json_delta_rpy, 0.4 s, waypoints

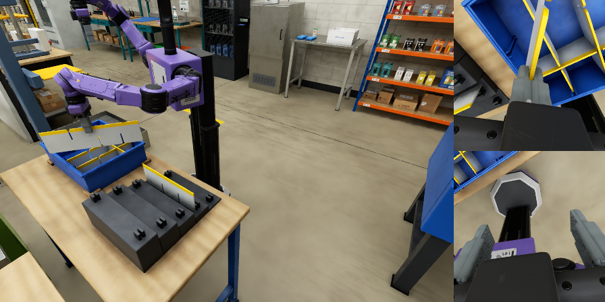R 379 -193 545, 0 0 -100, 0 -100 0, 94. L 529 181 258, -2 3 -100, -39 -92 -2, 4. Base. Camera 547 1238 763, -46 -68 -57, -83 56 -1

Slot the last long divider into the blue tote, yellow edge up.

{"right": {"position": {"x": -0.3, "y": -0.1, "z": 0.1}}, "left": {"position": {"x": 23.9, "y": -79.7, "z": -8.5}, "rotation": {"roll": -0.3, "pitch": 1.2, "yaw": -28.2}, "grip": 0.00}}
